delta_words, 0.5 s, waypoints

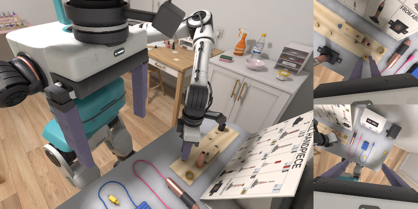R -63 232 219, 0 100 0, -52 0 -85, 128. L 127 541 409, 0 100 0, -11 0 -99, 24. Base. Camera 588, 2 61 79, 100 -4 0

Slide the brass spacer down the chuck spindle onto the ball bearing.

R right 0 L right 1 down 27 tipaway 0
